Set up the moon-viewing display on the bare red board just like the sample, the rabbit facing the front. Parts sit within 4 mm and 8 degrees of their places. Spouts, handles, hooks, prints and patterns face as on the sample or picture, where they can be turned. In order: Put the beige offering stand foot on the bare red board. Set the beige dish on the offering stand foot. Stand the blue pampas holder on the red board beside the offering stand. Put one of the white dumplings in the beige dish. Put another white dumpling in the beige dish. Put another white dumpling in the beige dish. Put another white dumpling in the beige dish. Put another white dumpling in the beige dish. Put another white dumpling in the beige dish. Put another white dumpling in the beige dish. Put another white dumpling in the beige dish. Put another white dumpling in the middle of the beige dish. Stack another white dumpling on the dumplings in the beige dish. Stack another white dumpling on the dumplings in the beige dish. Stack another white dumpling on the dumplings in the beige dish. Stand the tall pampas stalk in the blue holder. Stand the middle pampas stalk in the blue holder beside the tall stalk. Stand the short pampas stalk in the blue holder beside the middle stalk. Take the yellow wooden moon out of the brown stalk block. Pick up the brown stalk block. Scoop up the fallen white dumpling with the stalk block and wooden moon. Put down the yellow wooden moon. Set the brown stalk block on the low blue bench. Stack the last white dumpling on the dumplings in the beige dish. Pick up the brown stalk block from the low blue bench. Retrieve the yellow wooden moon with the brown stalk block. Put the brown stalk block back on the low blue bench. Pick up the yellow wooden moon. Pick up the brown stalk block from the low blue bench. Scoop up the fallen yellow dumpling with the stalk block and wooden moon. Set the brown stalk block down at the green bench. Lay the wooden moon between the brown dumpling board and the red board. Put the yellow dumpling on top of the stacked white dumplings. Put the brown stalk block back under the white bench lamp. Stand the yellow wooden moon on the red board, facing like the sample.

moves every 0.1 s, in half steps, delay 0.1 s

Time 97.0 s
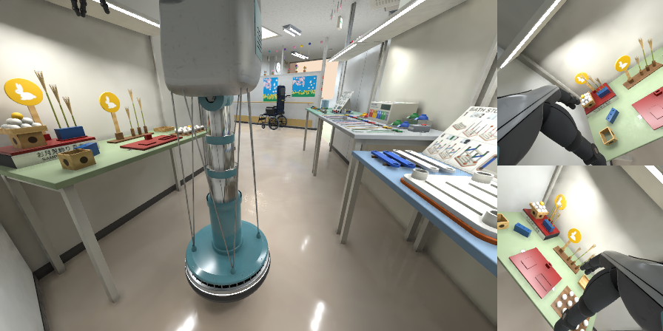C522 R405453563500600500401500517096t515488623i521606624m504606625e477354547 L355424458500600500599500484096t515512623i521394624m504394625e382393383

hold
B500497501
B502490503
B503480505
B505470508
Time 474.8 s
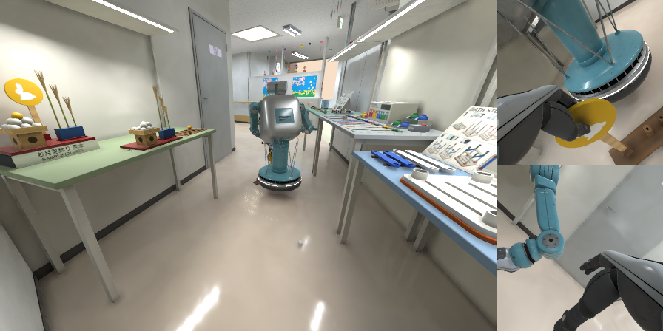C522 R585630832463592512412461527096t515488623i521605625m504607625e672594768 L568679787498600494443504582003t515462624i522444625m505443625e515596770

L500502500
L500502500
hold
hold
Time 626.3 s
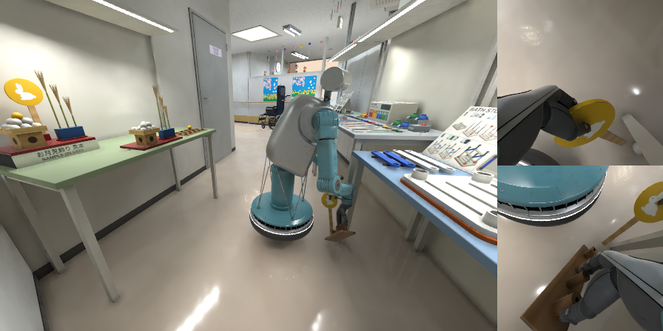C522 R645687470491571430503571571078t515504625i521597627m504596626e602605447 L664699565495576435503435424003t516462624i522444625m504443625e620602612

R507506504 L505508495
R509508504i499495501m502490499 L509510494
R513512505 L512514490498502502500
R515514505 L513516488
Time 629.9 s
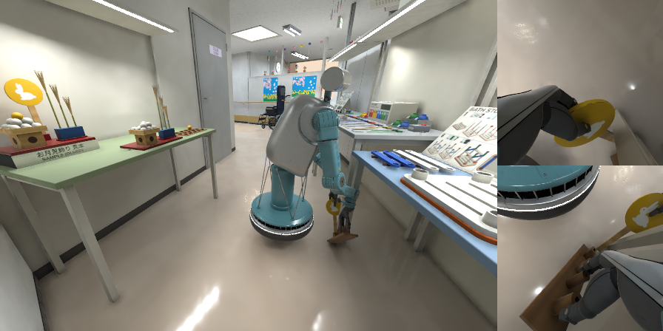C522 R653696475492571430502571571078t515504625i521597627m504596626e612606457 L671709555492574433503433426003t516462624i522444625m504443625e630605596

hold
hold
hold
L498500502
R500498500
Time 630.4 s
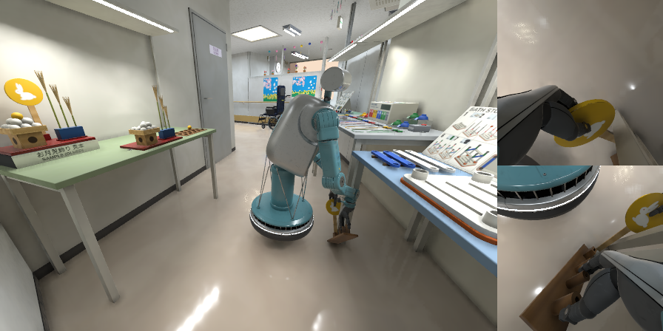C522 R653696475492571430502571571078t515504625i521597627m504596626e612606457 L671709555492574433503433426003t516462624i522444625m504443625e630605596

L500500500
Rt499515500i499495501
hold
hold
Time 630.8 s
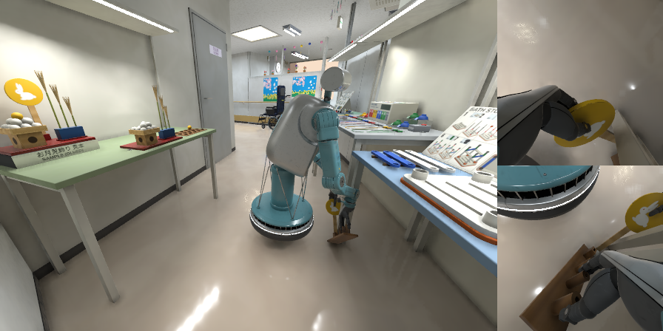C522 R653696475492571430502571571078t515504625i521597627m504596626e612606457 L670709555492574433503433426003t516462624i522444625m504443625e630605596

hold
hold
R500500498 L500500500500500502500
R499500494504500499500 L500498500
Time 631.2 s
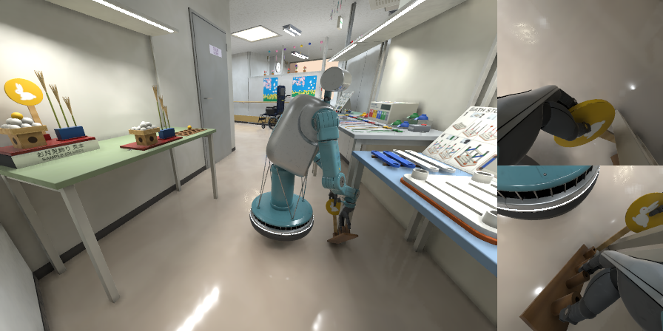C522 R653696475492571430502571571078t515504625i521597627m504596626e612606457 L670709555492574433503433426003t516462624i522444625m504443625e630605596

R500502490506500499500 L502496500
R498504487508500500500
R499504485508500500500 L502496502500502500500
R499504485509500498500 L500494500
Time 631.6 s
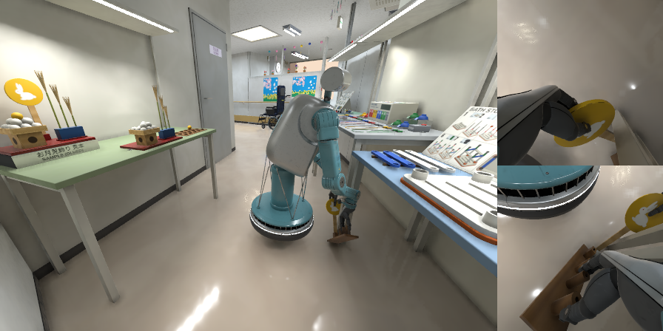C522 R653697473492573432502568573078t515504625i521597627m504596626e611606454 L671708555492573433503433426003t516462624i522444625m504443625e630605596

R498504487509498498500 L500494500
R499504485508500500500 L502496500500500502500
R499504485508500500500 L502496502
R499504485508500500500 L502496500
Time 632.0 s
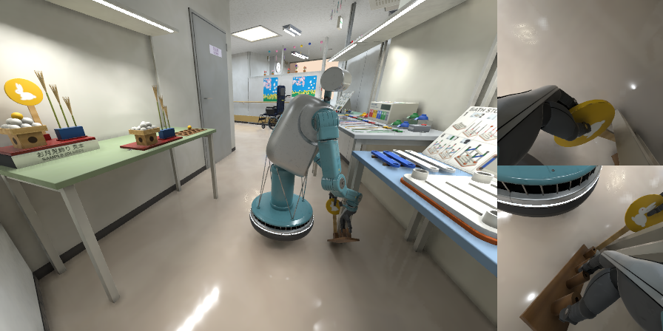C522 R652698470493577436502564577078t515504625i521597627m504596626e609605451 L671707555491574433503433426003t516462624i522444625m504443625e630605597

R498506487508500500500 L500496502
R498508487510500500500 L502496502
R498508487511500498500 L501498504498500500500
R498508487511500498500 L502498502
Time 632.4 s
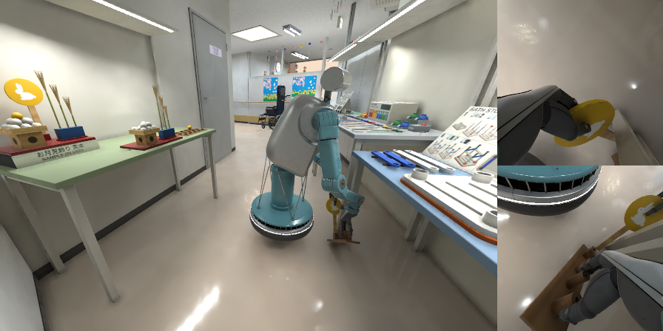C522 R652700467493580441502559580078t515504625i521597627m504596626e608605448 L671707556490574433503433426003t516462624i522444625m504443625e630605598

R500508488510502500500
R500508488508502500500 L502498502498502502500
R498508487508500500500
R498508487510500500500 L502496502498500500500
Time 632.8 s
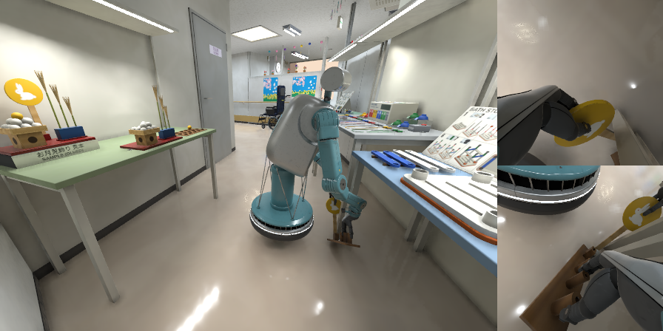C522 R652702465493584446504554584078t515504625i521597627m504596626e608604446 L671706556490573432503432427003t516462624i522444625m504443625e630605599

R500506490508500500500 L500496502
R499504494506500499500 L502498502498500500500
hold
hold
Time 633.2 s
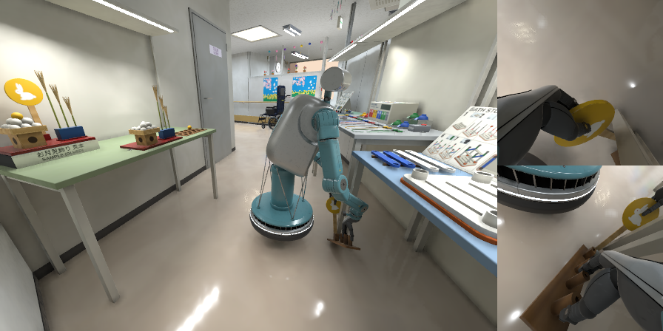C522 R652704463493586450504550587078t515504625i521597627m504596626e608604444 L671706557490572431503431427003t516462624i522444625m504443625e630605599

hold
hold
hold
hold
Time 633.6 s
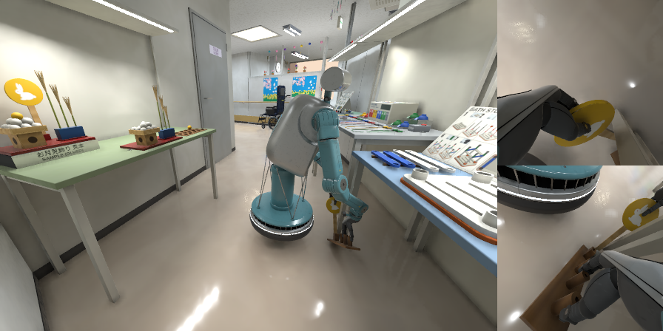C522 R652704463493587450504550587078t515504625i521597627m504596626e608604444 L671706557490572431503431428003t516462624i522444625m504443625e630605599

R500498502
hold
hold
hold
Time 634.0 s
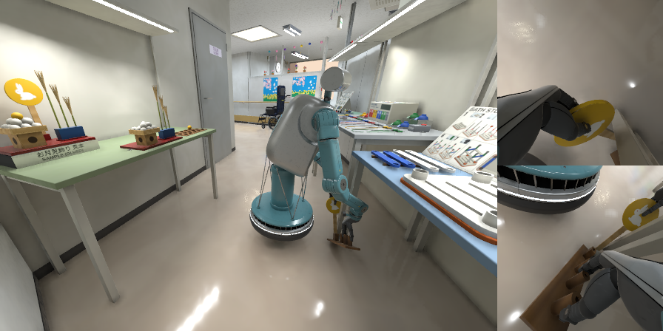C522 R652704463493587450504550587078t515504625i521597627m504596626e608604444 L671706557490572431503431428003t516462624i522444625m504443625e630605599

hold
R502500500 L498500500498500500500
L498500500496500499500
R502500500504500501500 L498498500496500499500
